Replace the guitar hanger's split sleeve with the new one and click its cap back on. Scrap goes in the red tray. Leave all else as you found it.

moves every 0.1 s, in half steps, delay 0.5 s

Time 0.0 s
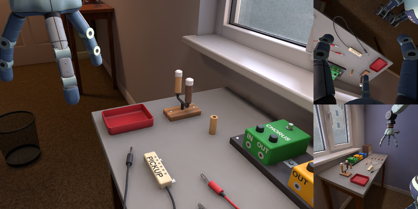C529 R465533342501600501451500587142t500418647i571541647m429541647e387435359

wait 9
R501500501t500501500i499500500m501500500
R508502509t500512500i490494500m510494500
R516506521
R532510541t500510499i491495499m509495499
R547512560t500507499i491495499m509495499
R557516572t500506500i490495500m510495500
R563518578t500505500i490494500m510494500
R564518582t500506500i489494500m511494500
R564518582t500507500i490494500m510494500
R563518581t500508500i490494500m510494500
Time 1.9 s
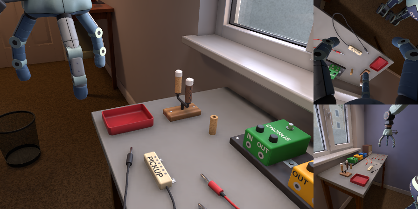C529 R470535349501600500451500587120t500432647i559534647m441534647e392436358

R563518581t500509500i490494500m510494500
R565518584t500509500i490494500m510494500
R564518582500500500500t500509500i490494500m510494500
R564520582t500512500i490494500m510494500
R564520582t500512500i491495500m509495500
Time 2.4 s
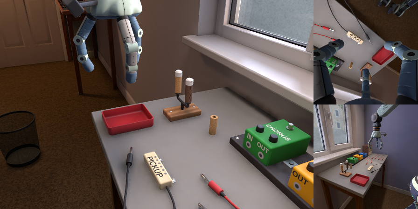C529 R487540371500600500451500587089t500442646i543525647m457525647e410441362

R564518580t500512500i496497500m504497500
R564518580t500512500i496498500m504498500
R564520582t500503499i495497498m505497498
R563522581t500511496i483490493m517490493
R559528574t500504499i496498499m504498499
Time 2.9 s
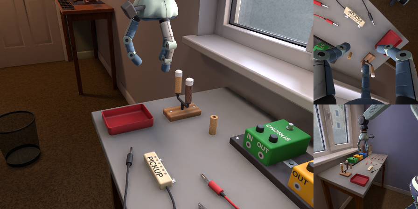C529 R504545395499600500451500587056t500458647i528516647m472516647e428453372

R548532562t500512497i489494495m511494495
R531530540t500497502i505503503m495503503
R516522518t500497502i509505503m491505503
R505512506i510506504m490506504
hold
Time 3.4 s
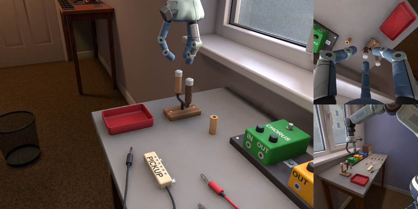C529 R521550417499600500451500587026t500474644i515509643m485509643e444473384

hold
hold
R500508500
R498518504
R497534508
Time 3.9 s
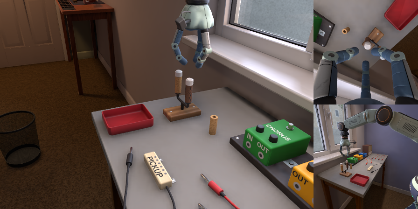C529 R527556425499600500451500587034t500473646i521512646m479512646e449482388

R495548510
R497552508
R498548504
R499538501
R500524500
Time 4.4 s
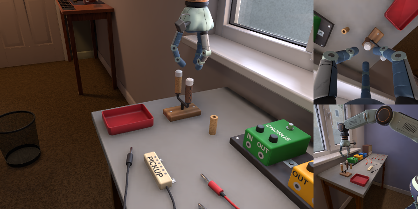C529 R526559425500600500451500587037t500473646i523513646m477513646e449483388

R500512500
R500506500
hold
hold
Rt500504500i496497500m504497500
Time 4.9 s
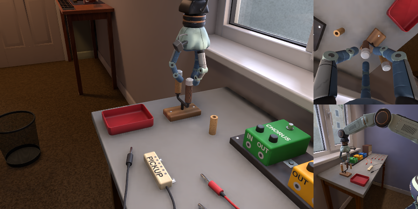C529 R526572427500600500451500587038t500473646i523513646m477513647e450486390

hold
Rt500504500i496497500m504497500
Rt500504500i496498500m504498500
Rt500504500i496498500m504498500
Rt500504500i496498500m505498500
Rt500504500i495498500m505498500
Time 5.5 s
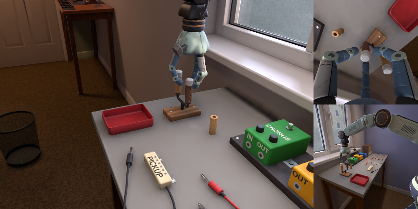C529 R526573427500600500451500587033t500475646i521512647m479512647e450486390

Rt500499500i500500499m504497500
Ri500500499m504497500
Rt500504498i494496497m504497497
Rt500513495i483490492m514492491
Rt500518492i478487487m519489486
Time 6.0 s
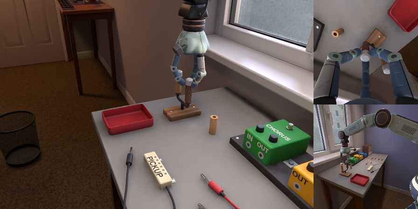C529 R526573426500600500451500587021t500481647i517510647m485509647e450486390

R500500500m519489488
Ri481487488
Rm517489489
hold
hold
R500496500
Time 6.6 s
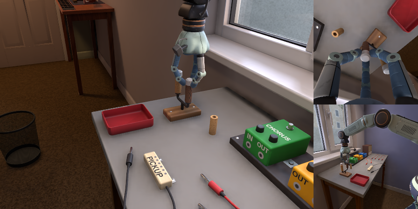C529 R526573427500600500451500587016t500482646i514509646m489507646e450486390

R500490500
R500486500t500517492i480486487m518489488
R500482500t500519490i477484484m521487485
R499484499t500518491i479485486m519488487
R500486500t500516492i481486488m516490489
R500484500m516490490
R500484500
R500490500
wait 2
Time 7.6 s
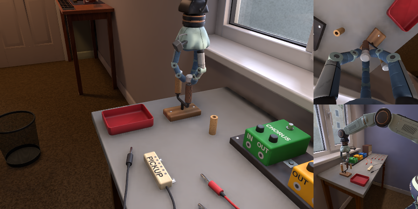C529 R526569427500600500451500587016t500482646i514509646m489507645e450485389

R499490499t500515493i483487489m514491492
R496482493t500513494i485489491m511492494
R490486477t500511495i487490493m509494495
R485500460t500510496i489490494m508494496
R479524444t500509496i490491494m507495496
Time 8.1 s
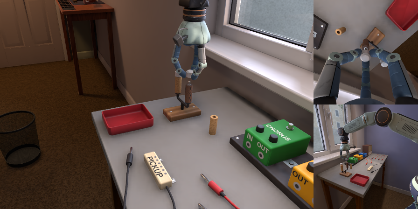C529 R526566427500600500451500587016t500482646i514509646m489507645e449484389

R476548435i491491494
R476568438t500508497i491492495m506496497
R480580451t500509496i490491494m507495496
R485592465t500508496i492492495m506496497
R491594476m505497497
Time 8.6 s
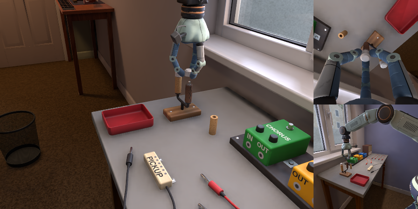C529 R523565420500600500451500587017t500482646i514509647m488507646e447477385

R496588487
R497578494t500508497i492493496
R499556499
R499536499
R500524500
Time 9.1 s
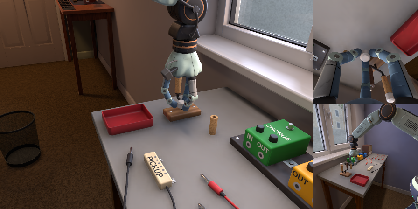C529 R518586406500600500451500587017t500481646i515509647m488507646e449478381

R500518500
R500516500i490494495m508495496
Rt500508497i489494495m509495495
R500516500t500509496i488493494m510494494
Rm510494495
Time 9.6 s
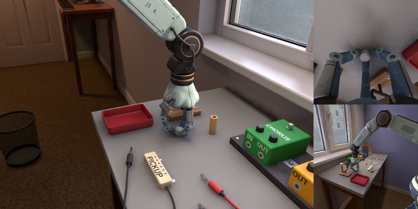C529 R517602405500600500451500587017t500481646i515509646m488507646e453485382

Rt500511495i486491493m512493493
R500510500t500517492i479487487m519488487
R500504500t500515493i481488489m517490489
Rt500505498i494496497m506497497
Rt500499500i501500500m498501500
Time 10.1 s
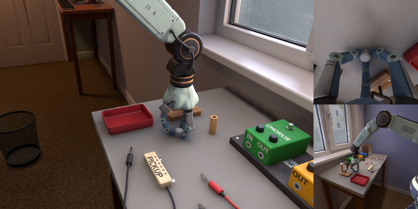C529 R518603405500600500451500587017t500482646i514509646m489507646e453486382

Rt500496500i503502500m497502500
Rt500494500i505502500m496502500
R500502500t500490501i509504501m489506501
Rt500489501i510504501m487507501
Rt500491501i509504501m487507501
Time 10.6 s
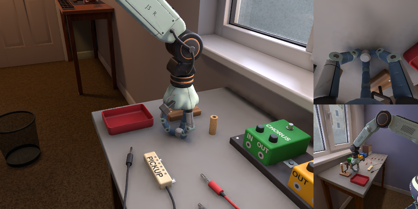C529 R518603405500600500451500587017t500482646i514510646m488507646e453485382

R500500500t500494501i507503501m490505501
R500490500t500501500i499499500m501499500
R500474500t500510497i487493496m513492496
R500446500t500518494i478487490m524486490
R500420503t500519493i477487488m524486488
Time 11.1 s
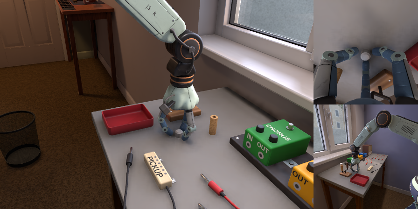C529 R518603405500600500451500587039t500471646i523514646m477514645e453485382

R502404509t500494503i510506504m491506504
R505398514m483510509
R511402527
R518412543
R524436562i502501501
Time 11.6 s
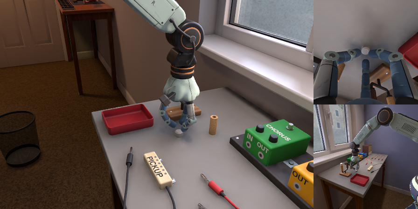C529 R518594405500600500451500587010t500483642i510506640m490505640e451482381

R529462574m499501500
R525498566
R519522550
R511546527
R504560510
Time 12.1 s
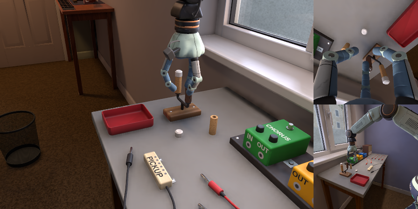C529 R521567415500600500451500587037t500473646i523513646m477513647e446474383

R501552501
R500534500
R500522500
R500510500
hold
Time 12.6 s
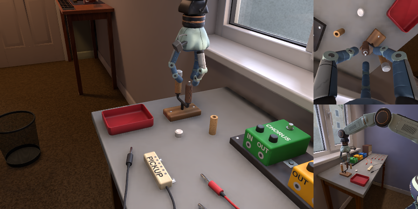C529 R525574426499600500451500587038t500473646i523514646m477514647e451487390

hold
Rt500504500i496498500m505497500
hold
Rt500504500i496498500m505497500
Rt500504500i496497500m505497500
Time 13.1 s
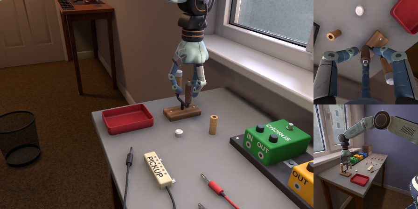C529 R525579426500600500451500587038t500473646i523514646m477514647e451488390

Rt500504500i496497500m505497500
Rt500504500i496497500m505497500
Rt500504500i496498500m505497499
Rt500504500i495498500m505497499
Rt500501500i499500499m501499499
Rt500507496i490494494m510494494
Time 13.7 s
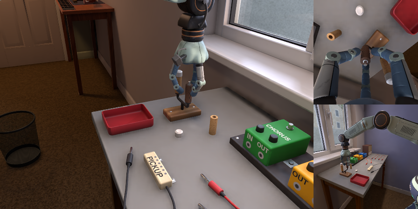C529 R525579426500600500451500587025t500479646i518510647m483510647e451488390

Rt500515492i481489488m519489487
Rt500520489i476486483m525486482
Rt500519490m523486484
Ri477486484
Ri478485485
hold
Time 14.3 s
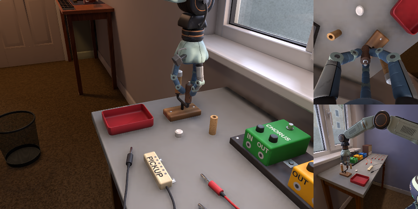C529 R525579426500600500451500587016t500483646i514508646m488507646e451488390

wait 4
R499496499
hold
hold
R500490500
R500482500i479484485
R500472500
R499464499
R499450499
R499442499
R499438499t500519489i478485484m521486485
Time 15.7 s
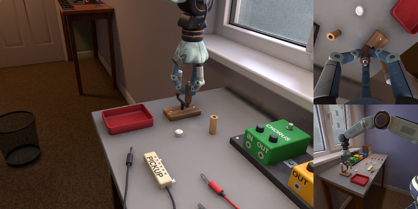C529 R525579426500600500451500587014t500483646i513508646m489507646e451488390

R499442499
R500452500
R500474500
R500494500
hold
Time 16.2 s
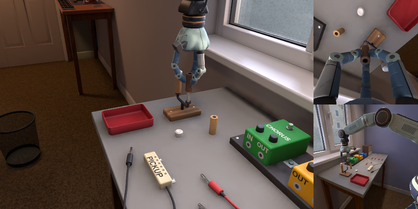C529 R526569426500600500451500587014t500483646i514507646m490507645e449484389

hold
hold
hold
hold
R501502501i478484484m520486486
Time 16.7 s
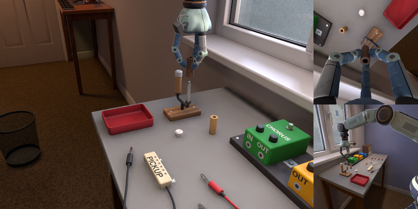C529 R526559426500600500451500587014t500483646i514507646m490507645e448481389

hold
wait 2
R494492500t500518491i480486486m517487488
R487486501t500516492i482487488m516488490
R469494498t500515492i483487488m515489490
R448510496497500500500t500515493i484488490m514489491
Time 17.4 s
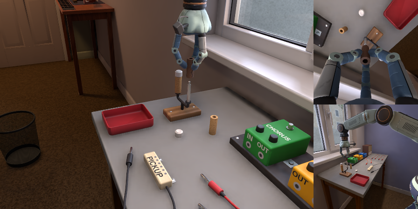C529 R526559426500600500451500587014t500483646i514507646m489506646e448482389

R430528494t500514493
R420542495i485489490m513490491
R418550496499500501500t500514493i486489491m513490492
R420556495m513491492
R420560495
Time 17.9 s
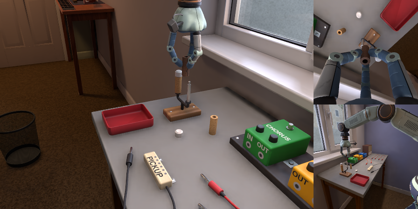C529 R519559426500600499451500587015t500483646i514507646m489506646e444474388

R420560495499500501500
R422560495
R428560495498500504500
R445554496
R462550500
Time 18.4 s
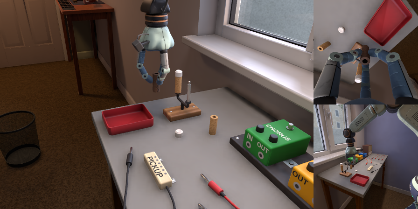C529 R497573424500600498451501587015t500483646i514507646m489506646e433463387

R480542499
R494538500t500513494i486490492m512491493
R500530500
R501518499
R501510499
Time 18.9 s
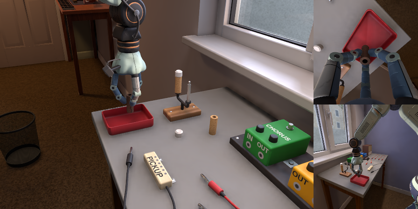C529 R480587423498600497451501587015t500483646i514507646m489506646e431462389

R500504500t500512494i488491493m510492494
Rt500513493i486490491m512491492
hold
Rt500510495i490492494m509493495
Rt500504499i496497499m503498499
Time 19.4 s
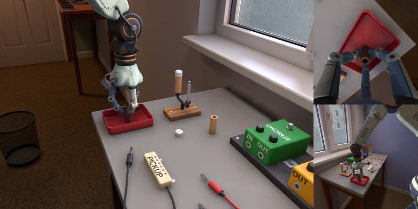C529 R479595423498600497451501587015t500482646i514507646m489506646e434466392

Rt500499500i501501500m499501500
Rt500497500i503502500m497502500
Rt500495500i504502500m496502500
Rt500490500i508505500m488507500
Rt500494500m490506500
Rt500498500i504504500
R500498500
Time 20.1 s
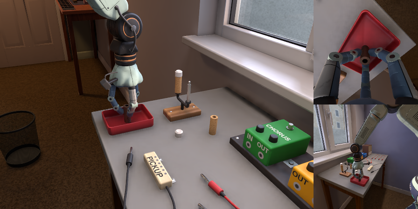C529 R479595423498600497451501587017t500481646i515507646m488506646e433466392

R500488500
R500474500
R501462499499500499500
R507454493
R531458480500500497500
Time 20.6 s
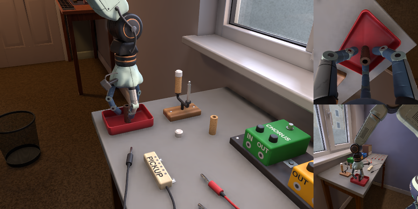C529 R479595423498600497451501587038t500473646i523513646m477513646e434466392

R554468464502500496500
R572482454502500496500
R585490448500500494500
R589496452500502494500
R593496459500502494500
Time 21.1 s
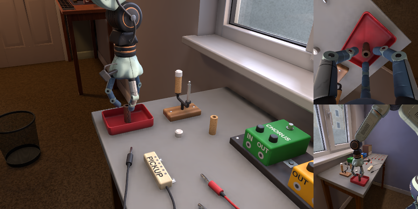C529 R480586422499600497451502587038t500473646i523514646m476513646e430461388

R598496471502500493500
R603496482500500492500
R604498495500502492500
R602500505502502493500
R594504509500500494500
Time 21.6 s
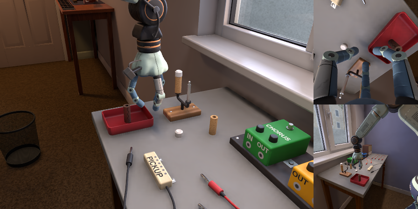C529 R502582409503600498452503588038t500473646i523514646m476513646e439466382

R580510508500500494500
R554516505500500494500
R527518503
R510510502
hold
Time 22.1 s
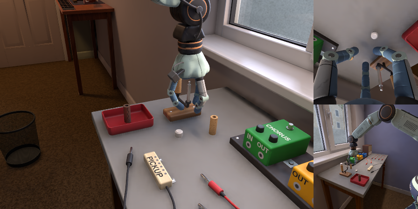C529 R531582407509600499453505588038t500473646i523514646m476513646e452483381

hold
R500502500501500499500
hold
hold
R500506500
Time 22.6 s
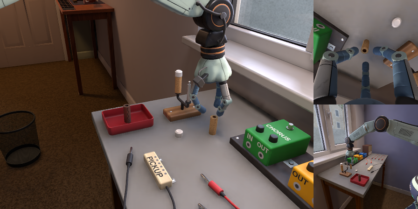C529 R541585408511599499453506588038t500473646i523514646m476513646e456492382

R501516501
R504530502
R506538500
R504532499
R504522499
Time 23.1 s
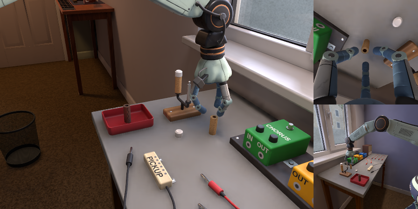C529 R541585408512599500453506588038t500473646i523514646m476513646e456492382

R503512500
R500508500t500504500i496498500m503498500
R500504500
R500502500t500504500i496498500m503498500
Rt500504500i496498500m503498500
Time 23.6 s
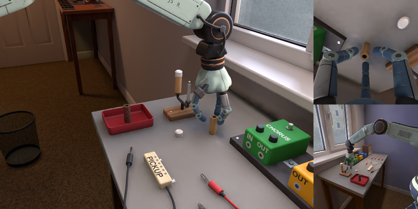C529 R542593408512599500453506588038t500473646i523514646m476513646e458497382

Rt500504500i496498500m503499500
Rt500504500i496497500m503499500
Rt500504500i496497500m503498500
Rt500504500i496497500m503498500
Rt500499500i501500500m503498500
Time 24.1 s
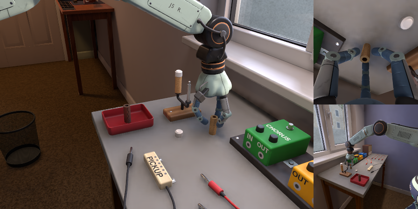C529 R542595408512599500453506588030t500478646i519511646m479511646e459498382

R500502500m504498501
R500498500
R500490500m504498500
R497478500m505497500
R494466500m505497500
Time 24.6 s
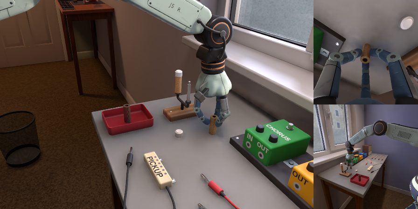C529 R542595408512599500453506588021t500482647i515509647m483509646e459498382

R496462501m505497500
R497470500t500503499i496498498m504498497
R499482499t500507497i490495495m508496494
Rt500511495i486492493m511494492
Ri487492493m511494493
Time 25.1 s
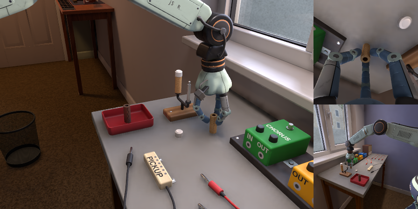C529 R542591408512599500453506588019t500481647i517510647m489506647e458495382

hold
Ri488491494m510494494
R499496501
R498486504499500501500
R494468508497500503500
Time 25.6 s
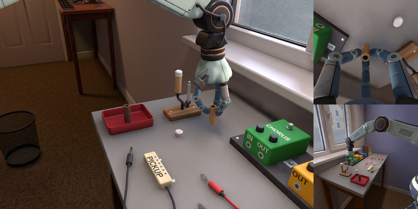C529 R541586408512599500453506588014t500482646i515509646m492505645e457492382

R488448516497500506500
R480432529497500506500
R471426542495500507500
R464428549495500510500
R461432552497500508500t500512495i487489492m512494494
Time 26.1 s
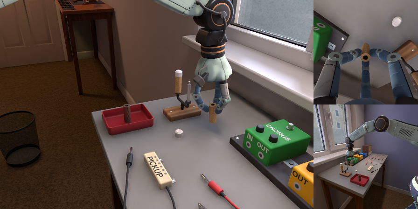C529 R541582409511599499453506588014t500482646i515509646m492504645e456491382

R462442551497498508500t500513494i485488490m513493492
R467462544497498506500t500515493i483487489m515492491
R477484531497500506500
R488502519t500511495i488490493m509495495
R495514507500500503500t500510495m508495495
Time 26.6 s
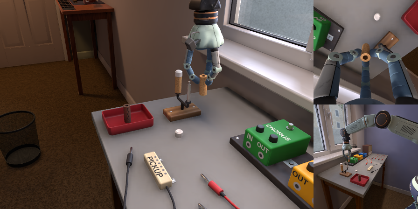C529 R533565419505600496452506588014t500482646i515509646m492504645e452487386

hold
hold
hold
R499508501503500500500
R499516501
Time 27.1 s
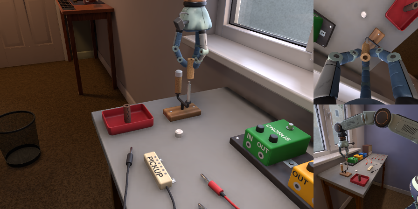C529 R526559427500600493452506587014t500482646i515509646m492504646e449486392

R500520500
R501524499
R500522500
R500518500t500511495i489489493
R500516500t500513494i487488491m510494494
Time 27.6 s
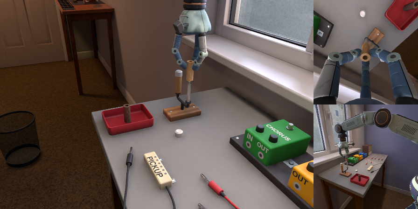C529 R526561428500600494452505587014t500482646i515509646m492504646e449486391

Rt500514494i485488491m511494494
Rt500516492i483487489m512493493
hold
hold
R501508501501500501500t500515493
